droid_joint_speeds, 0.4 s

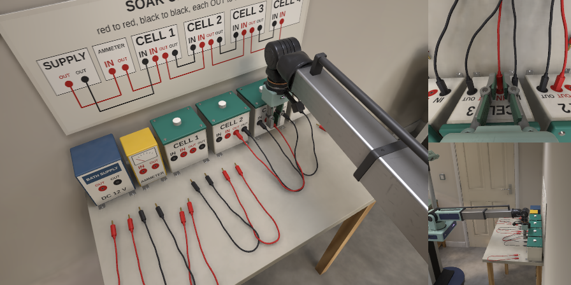R joints 8 96 203 222 0 -97 -8, 919 -120 73, -1 0 -100, 0 100 0, 12. Torso joints 565. Base. Camera 441 306 629, 64 -29 -72, -47 -88 -6

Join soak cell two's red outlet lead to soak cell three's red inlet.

[0.00, 0.00, 0.013, 0.013, 0.00, 0.00, 0.00, 1.00, 0.000, 0.000, 0.000, 0.000]
